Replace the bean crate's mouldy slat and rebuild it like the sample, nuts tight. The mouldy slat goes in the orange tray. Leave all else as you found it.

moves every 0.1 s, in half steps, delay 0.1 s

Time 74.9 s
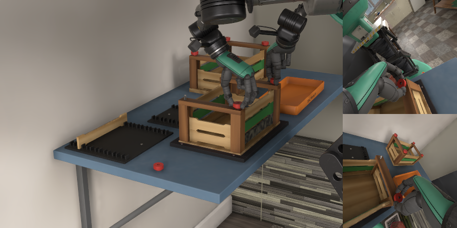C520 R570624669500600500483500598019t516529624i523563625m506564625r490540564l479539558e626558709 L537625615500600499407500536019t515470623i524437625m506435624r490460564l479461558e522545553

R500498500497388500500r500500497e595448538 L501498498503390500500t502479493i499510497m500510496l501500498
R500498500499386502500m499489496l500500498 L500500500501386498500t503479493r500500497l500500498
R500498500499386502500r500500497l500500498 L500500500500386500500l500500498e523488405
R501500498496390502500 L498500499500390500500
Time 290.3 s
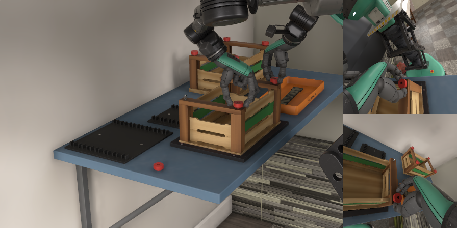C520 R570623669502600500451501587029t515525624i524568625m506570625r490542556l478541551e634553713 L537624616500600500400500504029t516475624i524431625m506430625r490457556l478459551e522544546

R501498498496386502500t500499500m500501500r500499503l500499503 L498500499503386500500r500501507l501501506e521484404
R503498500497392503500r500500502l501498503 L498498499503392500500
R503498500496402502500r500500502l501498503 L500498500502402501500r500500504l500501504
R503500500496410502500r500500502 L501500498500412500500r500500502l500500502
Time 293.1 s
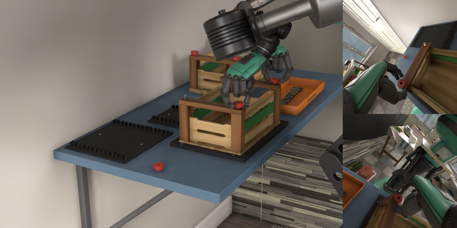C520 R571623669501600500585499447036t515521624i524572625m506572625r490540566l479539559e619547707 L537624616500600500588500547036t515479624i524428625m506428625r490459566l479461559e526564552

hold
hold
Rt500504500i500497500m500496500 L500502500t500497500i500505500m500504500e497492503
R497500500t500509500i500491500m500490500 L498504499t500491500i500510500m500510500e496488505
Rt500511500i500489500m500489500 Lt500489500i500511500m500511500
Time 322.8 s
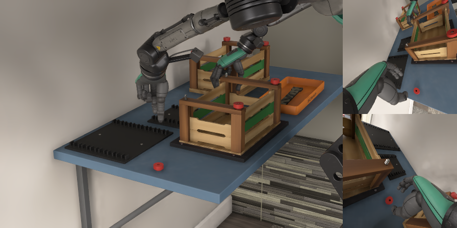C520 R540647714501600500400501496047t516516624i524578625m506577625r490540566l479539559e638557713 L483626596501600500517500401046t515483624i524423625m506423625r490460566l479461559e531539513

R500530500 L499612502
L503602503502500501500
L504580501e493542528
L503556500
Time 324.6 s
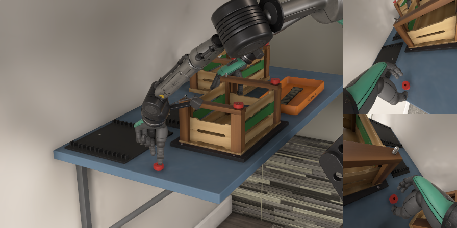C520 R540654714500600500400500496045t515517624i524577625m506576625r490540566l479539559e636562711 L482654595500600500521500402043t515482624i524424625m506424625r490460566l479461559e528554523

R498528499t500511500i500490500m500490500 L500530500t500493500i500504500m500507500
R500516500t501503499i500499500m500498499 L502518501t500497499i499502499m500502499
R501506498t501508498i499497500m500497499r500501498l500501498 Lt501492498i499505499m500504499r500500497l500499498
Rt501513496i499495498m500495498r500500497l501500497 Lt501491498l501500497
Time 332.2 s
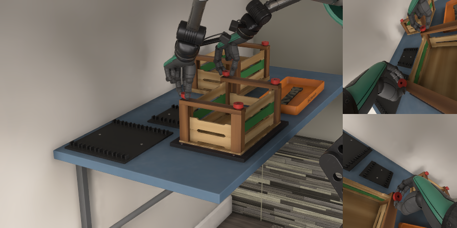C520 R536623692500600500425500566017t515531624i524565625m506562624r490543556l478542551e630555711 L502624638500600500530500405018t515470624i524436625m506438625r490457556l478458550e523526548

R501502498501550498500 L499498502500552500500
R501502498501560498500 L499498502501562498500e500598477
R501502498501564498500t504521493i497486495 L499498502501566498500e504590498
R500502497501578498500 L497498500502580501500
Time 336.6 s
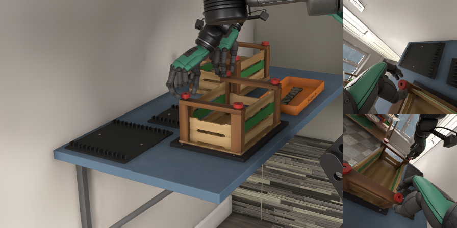C520 R536624692501600501449501414037t515521625i524573625m506572625r490540566l479539560e626556709 L501624638500600501588500547036t515479625i524428626m506428625r490460566l479460559e524549569

R498498499500390500500 L500500500501392498500e535528572
R498496499500418500500 L501500498500420497500
R500496500501460498500 L501500498498462499500
hold
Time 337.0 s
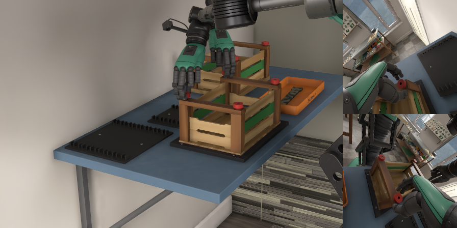C520 R536624691500600499519499402037t515521625i524573625m506572625r490540566l479539560e605558695 L501624638501600501534499594036t515479625i524428626m506428625r490460566l479460559e531555583

hold
hold
hold
hold
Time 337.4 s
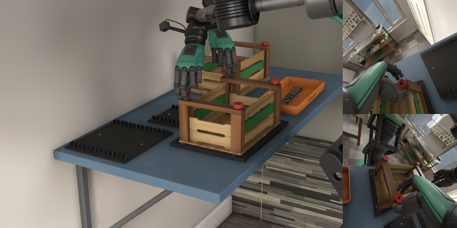C520 R536624691501600499523499403037t515521625i524573625m506572625r490540566l479539560e604557694 L502624638500600500531500595036t515479625i524428626m506428625r490460566l479460559e532555584

R497500500502500501500 L498500499
L498500499
hold
hold
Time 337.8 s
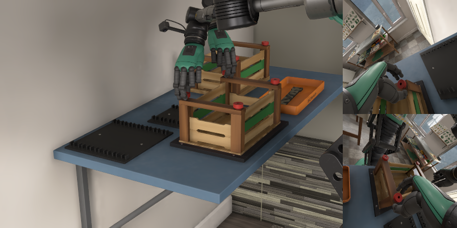C520 R536624691500600500523500403037t515521625i524573625m506572625r490540566l479539560e604557694 L501624637500600500531500595036t515479625i524428626m506428625r490460566l479460559e532555584

Rt500501500 Lt500498500i500502500
Rt500507500i500494500m500494500 L503500500t500493500i500507500m500506500
Rt500512500i500488500m500489500 L504502501t500488500i500509500m500511500
R503498500t500508500i500491500m500492500 Lt500492500
R503498500500504500500t500507498i500497499m500497499r500500499l500500499 L501502498500504500500t500500499i500506500m500505500
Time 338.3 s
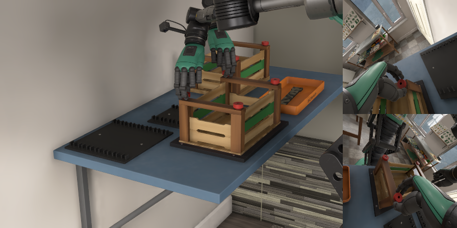C520 R536624691500600500523500403022t515528625i524565626m506565625r490540566l479539560e604557694 L502625638500600500531500595022t515472625i524435626m506435626r490460566l479460559e532555584

R500500500500526500500t502515495i499496498m500496497r500500497l500500498 L501500498500526500500t500495498i500504499m500502499
R500500500500554500500t503524492i498492497m500492496l501500497e556500548 L500500500502554501500t501484495i499507497m500505497r500500497l500500498
R501498498500584500500t503523492i498491497m500491497r500500497 L502500501502584501500t502475492i498510496m500509496
R503498497500604500500t503523492i498489497m499490497r500500497l501501497 L501498498500604503500t502474491i498511496m500510495r500500497l500500497e467466432
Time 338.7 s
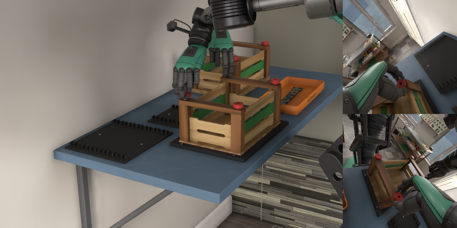C520 R536624692500600501497501400019t515531624i524565625m506565624r490540564l479539557e610558699 L501625638500600501555499584020t515472624i524437625m506436625r490460565l479460558e529554580

R503498497500612500500r500500497e608490561 L501498498499612502500t502476492m500511495r500500497
R501498498500610500500r500500497l500500498 L500498497500610500500r500500497l501499498
R501498498500598500500m500490496r500500497l500500498 L500498497500596500500r500500497l501499498
R500498497502586501500 L500498497502582501500r500500497l501499498e488476432
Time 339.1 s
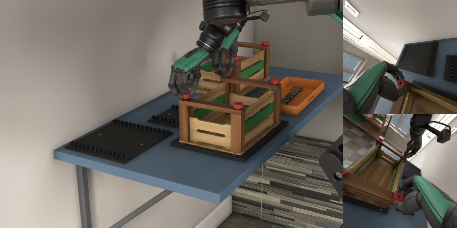C520 R536624692501600501427501431018t515531624i524565625m505564625r491540560l479540555e630556711 L502625638500600500598500520019t516470624i524438625m507436625r490460561l479460555e523548565

R501500498502578501500i498488496r500501497l500501498 L498498499500576500500
R501500498500574500500 L498498499500574500500r500499497l500500498
R501500498501572498500 L498498499502570501500
R500498500501572498500r499501499l500501499 L498498499502570501500e501484447
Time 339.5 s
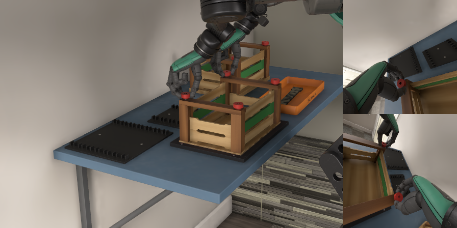C520 R536624691501600500402501480018t514531624i524564625m505564625r491541557l479540552e638550714 L502625638500600500594500465018t516470624i524438625m507436625r490460558l479459553e521544551

R500500500503580500500 L497498500500578500500r499499499l500499498
R500500500503590500500 L498500499498590499500e502470468
R499498502503588500500r500502499l500501499 L498500499501586498500e501462486
R499498502503570500500 L497498500501568498500r500499499
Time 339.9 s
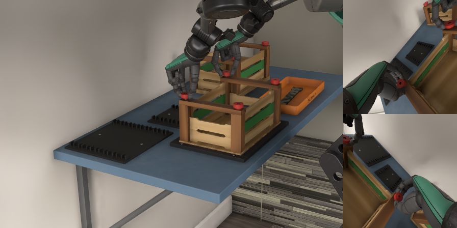C520 R536624691500600499408500538018t514531624i524564625m505564625r490541557l478541552e637552714 L502625637500600499558499418018t516470624i524437625m507436625r490459557l478458551e522539542

R499498502504556498500 L497498500501554498500
R499498502504550498500 L497498500500550500500t502481494i498510497m499510496r500499499
R499498502501550498500 L496498502502550501500t501483495i499508498m499509497r500499499e499526494
R499498502501556498500 L497498503502554501500t501482494i498509497m499509496e501562483
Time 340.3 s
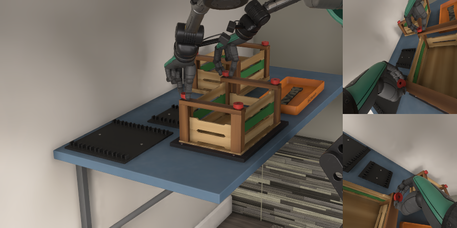C520 R536624691500600500431500572018t515531624i524564625m505564624r490543556l478542551e630556711 L502625638500600500521500402019t516470624i524437625m506436625r490458556l478458551e522534543

R500498500501562498500 L497498500502560501500t501479493i498510497m500510496e504578485
R499498502501564498500 L497498500500566500500t501476491i498511496m500511495e506578502
R499498502501572498500 L497498500500576500500e507572526
R500498503503590500500 L497498500501594498500t500477492
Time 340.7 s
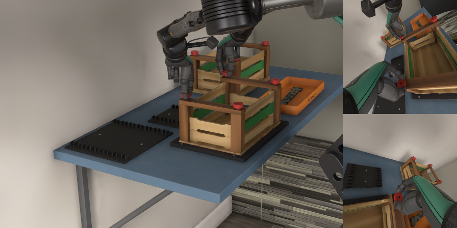C520 R536624691500600500469500595018t515531624i524564625m505564624r490543556l478542551e621559706 L502625637500600500477500403018t517470624i524437625m506437625r490457556l478458551e522548541

R500498503503606500500 L497498500501608498500
R499498502503612500500e432522432 L499498502502614501500
R499496502501606498500 L499498502500606500500
R502496501500588500500e449490451 L500496503500588500500
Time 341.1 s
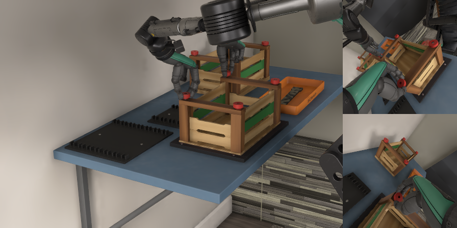C520 R536624691500600500543500590018t515531624i524564625m505564625r490543556l478542551e607564694 L501625637500600501417500445018t517470624i524437625m506436625r490457556l478458551e524556558

R502498501500560500500e464478471 L502496501500562500500
R502496501502530501500 L502496501499532502500
hold
R502496501500500500500
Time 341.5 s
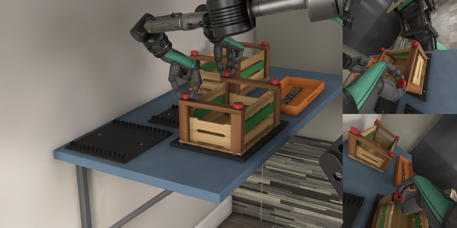C520 R536624691500600500573500568018t515531624i524564625m505564625r490543556l478542551e599562687 L501625637500600501402500479018t517470624i524437625m506436625r490457556l478458551e528557575

Rt501522492
hold
Rt500513496i499494498m500495498 L503496500t499487496i499507498m500506497
R500496503t500501500i500499500m500499500 L504496498t500499500i500501500m500501500
R499494504500494500500t500499500i500501500m500501500 L504494498498494499500t500501500i500499500m500499500
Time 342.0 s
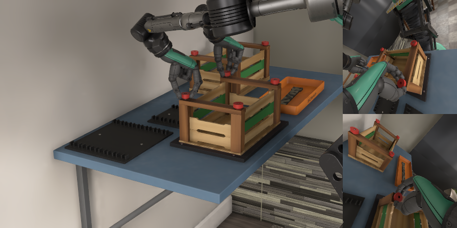C520 R536624691500600500573500569019t515530624i524564625m505564625r490543556l478542551e599562687 L501625637500600501402500479019t517470624i524437625m507436625r490457556l478458551e528556575

R500496503500484500500t501499500i500502500m500502500 L504496498498484499500t500501500i500498500m500499500
R502498501500460500500t501499500i500503500m500502500 L501498498498460499500t500501500i500497500m500498500
R502498501500424500500t500499500i500503500m500502500e538484549 L501500498499426502500t500501500i500497500m500497500e477496402
R501498498500398500500t500494499i500506500m500506500r500499502l500499501 L500498497499398502500t500506500i500493500m500493500r500501502l500501501
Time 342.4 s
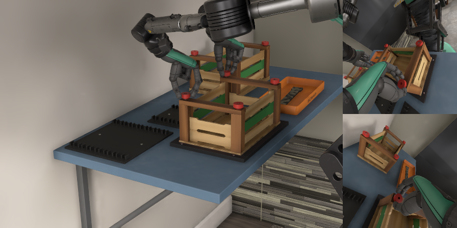C520 R535623692500600500563500578024t516527625i524566625m505566625r490543556l478542551e601562689 L502625637500600500406501466024t516473625i524435626m507435625r490457556l478458551e526557570

R504500498498388499500t499493499m501505500r500498506l501498505 L501498496500386500500t499505500r500502506l500502505
R504500498497394500500t499494499m501504500r500499504l500498503e565472563 L503498497501392498500i499495500r500501504l500502504e497482392
R503500500497406500500t499498500r500499503l501498505 L503498500501404498500r500502504l500500505e499464422
R500500500497416500500r500498504l500500503 L502498501500414500500r500501505l501501504
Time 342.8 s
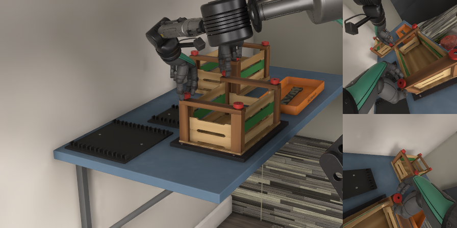C520 R535623692501600501492500600036t515520624i524572625m506571625r490541560l478540554e613556702 L502625637500600499455499411035t516478625i524428626m507428625r490459560l478460554e523554546

R500500500499424502500t500501500m500501500l500500503 L500500500502422501500l501501504e498456468
R500500500499434502500t500501500l500500502 L501500498502432501500r500499503
R500500500499440502500r500500502 L501498498501438498500r500500502e498462493
R500498500499440502500l500500501 L502498501501440498500l500500501
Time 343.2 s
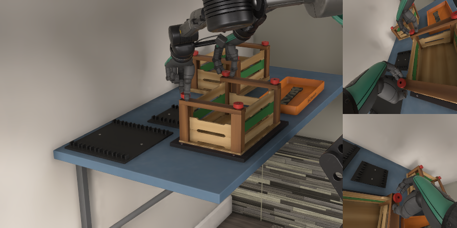C520 R536623692501600501440500580037t515520624i524572625m506572625r490539564l478540558e625553709 L502625637499600500510500400036t516479625i523428626m507428625r490460565l479461559e523546538

R502498501497434500500r500501501l501500501 L502500501500434500500
R502500501497428500500r500501501e540480517 L500502500500426500500
R502500501497424500500 L499498502502420501500
R500500500499426502500e518470509 L497496503502424501500e497518529
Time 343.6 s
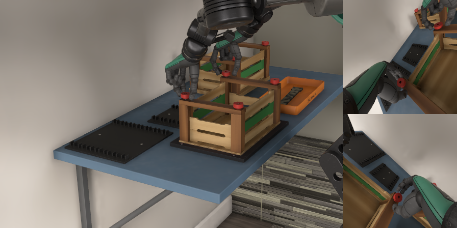C520 R536623692501600500407500536037t515521624i524572625m506573625r490540566l479540559e633549713 L503625637501600500560500420036t515479625i523428626m507428625r490460566l479461560e523544538

R499498502499430502500 L499498502500428500500
R499498502498432499500 L498500499500430500500
R499500502498434499500 L500500500500430500500
R499498502499434502500 L500500500500432500500e499510556
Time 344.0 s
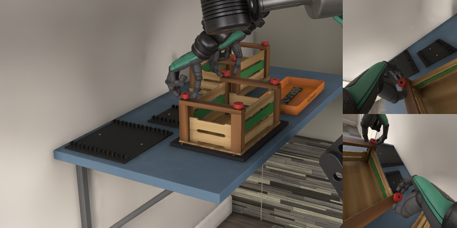C520 R536623692501600500401501486037t515521624i524572625m506573625r490540566l479540559e636544714 L502624637500600501592500460036t515479625i523428626m507428625r490460566l479461560e522548544

R500498500499434502500e494534495 L500500500498434499500
R500498500499430502500e490554490 L500500500498432499500
R500500500499418502500e472564480 L502500501498420499500
R500502500499404502500 L502500501498406499500
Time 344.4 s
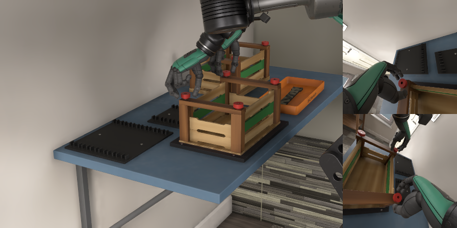C520 R535623692501600501415501447037t515521624i524572625m506573625r490540566l479540559e634550713 L502624637500600501600500502036t515479625i523428626m507428625r490460566l479461560e522551556

R500500500499394502500 L499500502498394499500
R498498499499388502500 L500500500500388497500
R498500499500388500500 L500500500500390497500e534524582
R498500499500394500500 L501500498498396499500
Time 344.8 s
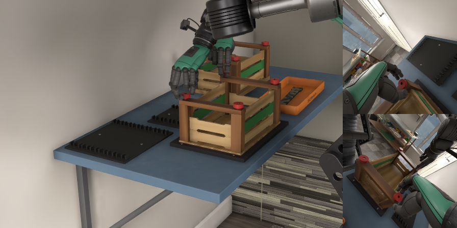C520 R536624692500600499482499402037t515521624i524572625m506573625r490540566l479540559e619558705 L502624637501600501565499576036t515479625i523428626m507428625r490460566l479461560e527557572

R500496500503430500500 L501498498499432502500
R503496500503470500500 L503502500500474500500
L500498500500496500500
R502498501
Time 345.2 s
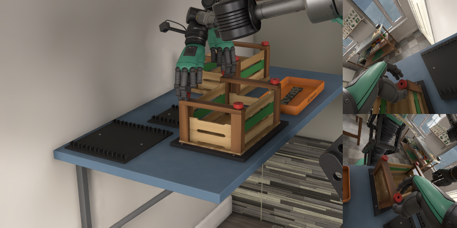C520 R536623692500600499524499403037t515521624i524572625m506573625r490540566l479540559e604557693 L502625637500600500530499595036t515479625i523428626m507428625r490460566l479461560e532560583

hold
Rt500501500i500499500m500498500 Lt500497500i500503500m500502500
R497502500t500507500i500493500m500493500 L497502500t500492500i500508500m500508500
R498504499t500511500i500489500m500488500 L497502503t499491500i500509500m500509500
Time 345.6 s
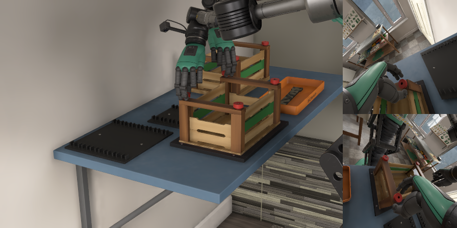C520 R536623692500600500524500403035t515521624i524572625m506572625r490540566l479540559e603557693 L502624637500600500530500595033t516477625i523429626m507429625r490460566l479461560e532560583

R500504500t500511500i500490500 L499502504t500493498i500503499m500503499r500500499l500500499
R500502500500504500500t500503499i500499499m500498499 L499500502500502500500t501487496i499505498m499504498r500500498l501500498
R500502500501526498500t501511496i499497498m500497497r500500497l500500498 L500500500502524501500t502479493i499509497m499508496r500500497l501500497
R500502500501552498500t502520493i498493497m500492496e557500551 L498500499502552501500t502479493i499510497m499510496r500500497
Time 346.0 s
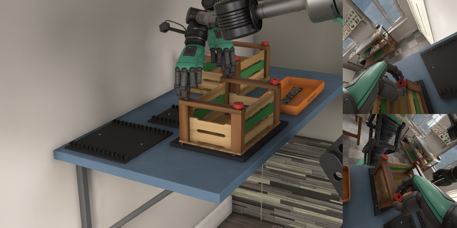C520 R535624692500600500521500402022t515528624i524565625m506564625r490540566l479540559e603558693 L502625638500600500532500595021t515470624i523435625m506434625r490460565l479461558e533560584

R500500500500580500500t503521493i498491497m499491496r500500497l500500497 L498498499500582503500t501482495r500500497l501500497e468480441
R501500498500602500500i498490497m499489496r500500497 L498498499499602502500t502481494m500510497r500500497
R501498498500612500500i499489497r500500497l501500498 L500498497500612500500t502479493i499509497m500510496r500500497l501499498
R501498498500612500500r500500497l501501498e599480549 L498500499500612500500r500500497l500500498e472468411
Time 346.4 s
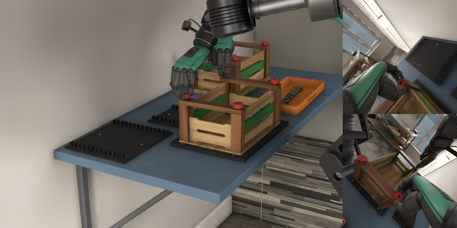C520 R536624692501600501460501408019t515530623i523564624m506564624r490540562l479540556e619558705 L502625638500600500581500558018t516469624i524437624m506435624r490460561l480461555e527557573

R498500499500600500500t502520493r500500497l500501498 L498498499502600501500l500500498
R498500499502586501500 L498498499502584501500i498508498r500499498l500500498
R500500500502578501500i498491497r500501497l500500498 L498498499500576500500e492480434
R500500500500574500500 L497498500500574500500
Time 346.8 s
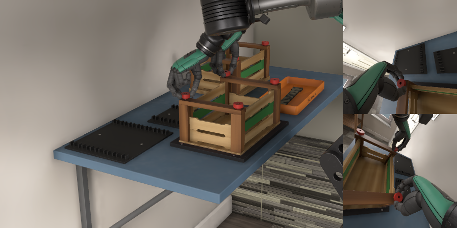C520 R536624692501600501411501454019t515530623i524563624m506564624r491540559l479541554e635553713 L502625638500600500600500494018t516469624i523437625m506436624r491460558l479461553e523552556

R500500497500572500500l500501498 L496498499502574501500t500479492i499509497r499499499l500499499
R498500499501572498500 L496498499502572501500e500480449
R498500499501580498500r499501499l500501499 L497498500502578501500
R498500499501592498500 L497500500500590500500t499480493r500499499l500499499
